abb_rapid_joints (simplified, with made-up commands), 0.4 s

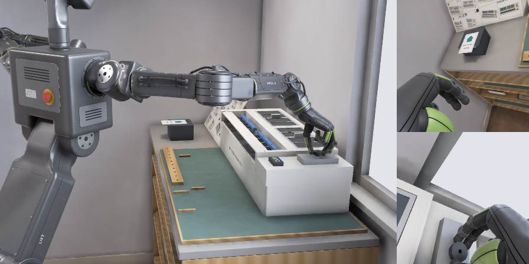R joints -29 93 23 81 61 -65 63, 417 -679 197, -1 0 -100, 48 -88 -1, 20, tips 15 30 124, 24 65 126, 7 65 125, -10 41 57, -22 41 52. L joints 123 71 -119 136 64 -69 70, 410 249 249, 1 1 -100, -100 1 -1, 47, tips 15 -16 125, 24 -78 126, 6 -78 126, -10 -40 66, -21 -39 59. Torso joints 452. Base. Camera -948 -1238 639, 78 57 -26, 59 -80 1
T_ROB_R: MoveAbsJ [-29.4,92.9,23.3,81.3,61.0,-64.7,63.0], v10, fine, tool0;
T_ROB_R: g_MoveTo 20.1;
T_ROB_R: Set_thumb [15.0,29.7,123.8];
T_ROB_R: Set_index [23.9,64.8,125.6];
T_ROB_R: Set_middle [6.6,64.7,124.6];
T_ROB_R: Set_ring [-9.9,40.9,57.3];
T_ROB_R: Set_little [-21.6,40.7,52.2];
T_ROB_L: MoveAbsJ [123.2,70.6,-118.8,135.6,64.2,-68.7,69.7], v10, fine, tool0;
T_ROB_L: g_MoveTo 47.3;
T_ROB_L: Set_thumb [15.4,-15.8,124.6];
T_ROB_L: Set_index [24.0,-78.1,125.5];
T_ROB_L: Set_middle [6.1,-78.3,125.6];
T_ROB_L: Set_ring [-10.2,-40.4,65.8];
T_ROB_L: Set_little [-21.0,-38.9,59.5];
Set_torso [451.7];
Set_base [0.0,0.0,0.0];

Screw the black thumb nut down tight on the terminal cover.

T_ROB_R: MoveAbsJ [-54.3,117.0,26.3,63.7,81.8,-79.8,107.6], v300, fine, tool0;
T_ROB_R: g_MoveTo 5.8;
T_ROB_R: Set_thumb [15.8,36.4,121.8];
T_ROB_R: Set_index [23.8,61.4,124.5];
T_ROB_R: Set_middle [6.4,62.5,123.5];
T_ROB_R: Set_ring [-9.9,41.1,56.7];
T_ROB_R: Set_little [-21.3,40.8,52.0];
T_ROB_L: MoveAbsJ [123.4,70.7,-118.7,135.7,64.4,-68.9,69.7], v10, fine, tool0;
T_ROB_L: Set_thumb [15.3,-15.4,124.5];
T_ROB_L: Set_index [24.0,-78.6,125.5];
T_ROB_L: Set_middle [6.0,-79.0,125.7];
T_ROB_L: Set_ring [-10.3,-40.5,65.7];
T_ROB_L: Set_little [-20.6,-38.9,59.4];
Set_base [-0.2,-0.1,0.0];
